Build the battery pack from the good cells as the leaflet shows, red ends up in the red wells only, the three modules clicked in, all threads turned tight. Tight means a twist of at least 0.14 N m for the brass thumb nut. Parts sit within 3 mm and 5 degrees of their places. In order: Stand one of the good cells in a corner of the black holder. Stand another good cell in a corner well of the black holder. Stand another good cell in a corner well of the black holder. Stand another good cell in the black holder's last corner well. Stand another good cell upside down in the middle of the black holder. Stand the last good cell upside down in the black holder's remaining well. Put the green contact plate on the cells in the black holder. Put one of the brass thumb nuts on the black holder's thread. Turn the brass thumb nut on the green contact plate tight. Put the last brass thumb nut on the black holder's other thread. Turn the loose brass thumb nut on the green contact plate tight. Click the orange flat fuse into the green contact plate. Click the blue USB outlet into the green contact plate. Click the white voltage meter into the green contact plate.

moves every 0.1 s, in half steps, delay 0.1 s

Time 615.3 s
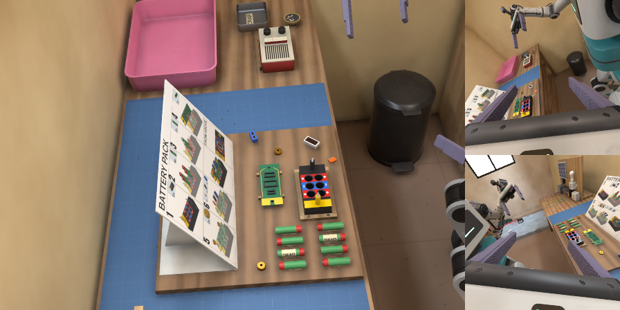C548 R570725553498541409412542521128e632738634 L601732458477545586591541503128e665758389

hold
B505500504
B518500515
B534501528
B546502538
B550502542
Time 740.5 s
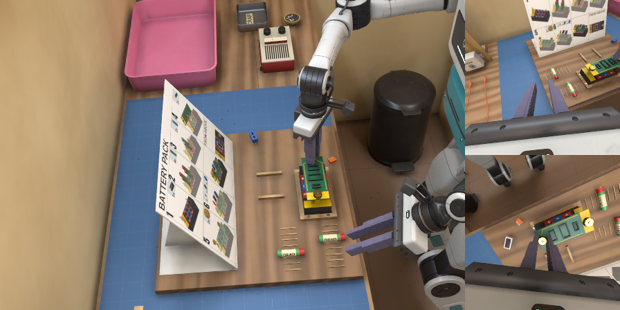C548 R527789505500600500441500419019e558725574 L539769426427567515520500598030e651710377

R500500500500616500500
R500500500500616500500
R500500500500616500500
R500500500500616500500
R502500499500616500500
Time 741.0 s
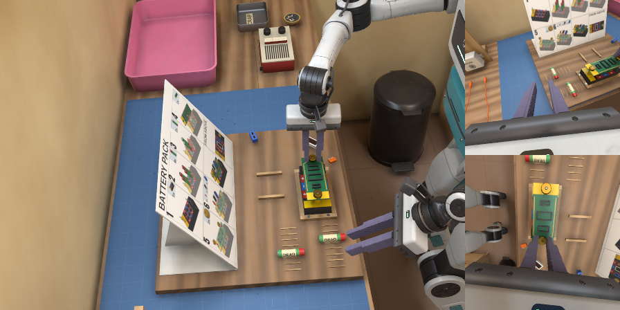C548 R527789505500600500401500517019e558726574 L539769426427567515520500598030e651710377

R502500499500616500500
R500500500500616500500
R500500500500616500500
R500500500500616500500e501516494
R500500500500616500500
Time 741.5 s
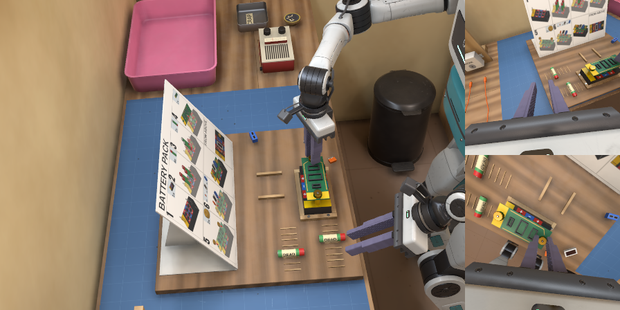C548 R527789505500600500471500596019e559728573 L539769426427567515520500598030e651710377

R500500500500616500500
R500500500500616500500
R500500500500618500500
R500500500500616500500
R500500500500616500500
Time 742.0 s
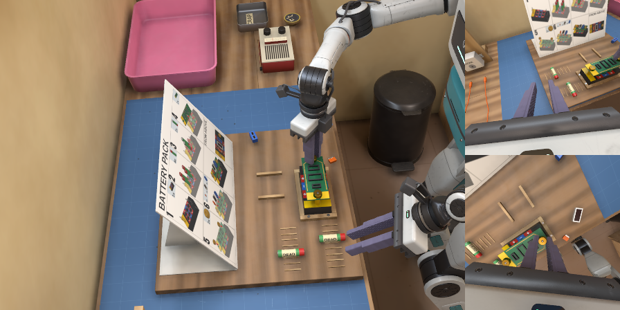C548 R527789505500600500573500569019e559732573 L539769426427567515520500598030e651710377

R500500500500616500500
R500500500500610500500
R500500500500572500500
R500500500500528500500
hold
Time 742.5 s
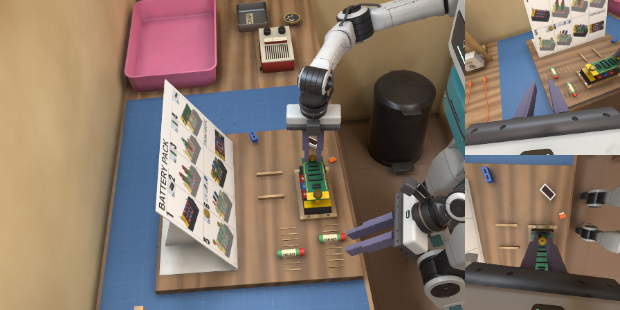C548 R527789505500600500599500489019e560735572 L539769426427567515520500598030e651710377

hold
R500500500500498500510
R500500500500498500509
R500500500500500500500
hold
R500500500500494500500
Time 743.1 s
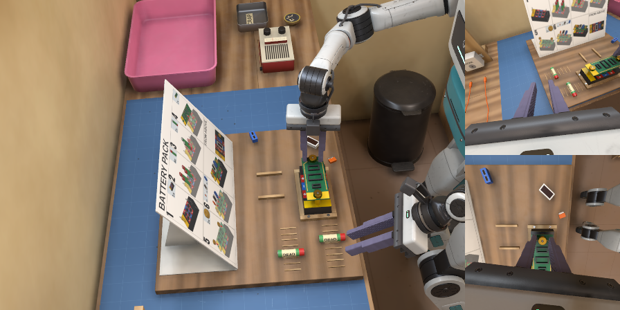C548 R527789505500600500599500488029e560735572 L539769426427567515520500598030e651710377

R500500500500456500500
R500500500500410500500
R500500500500388500500
R500500500500384500500e498494501
R500500500500384500500
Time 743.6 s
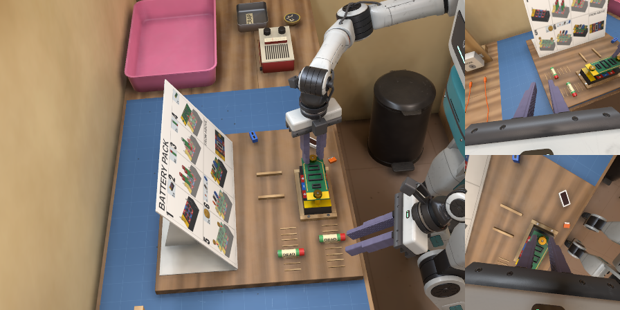C548 R527790505500600500590500544028e559733572 L539769426427567515520500598030e651710377

R502500499500384500500
R500500500500384500500
R500500500500384500500
R500500500500384500500
R500498500500384500500
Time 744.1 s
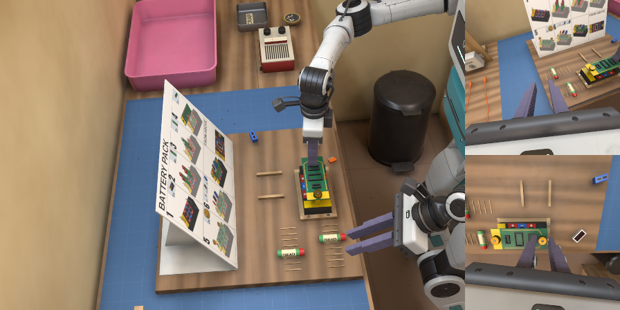C548 R527790505500600500501500600028e559730573 L539769426427567515520500598030e651711377

R500500500500384500500
R499500498500384500500
R500500500499384498500
R500500500499384498500
R498500501500384500500
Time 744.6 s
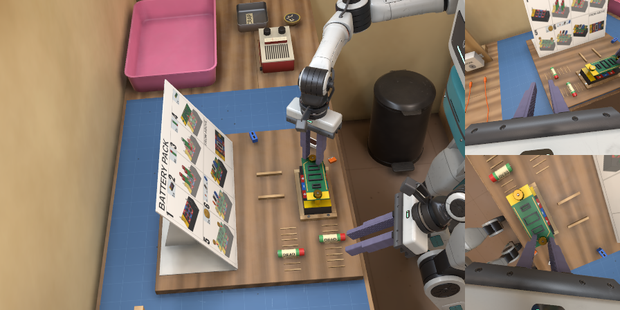C548 R527789505500600500411500546028e558727573 L539769426427567515520500598030e651711377

R500500500500384500500
R500500500500384500500
R500500500500384500500
R500500500500384500500
R500500500500384500500
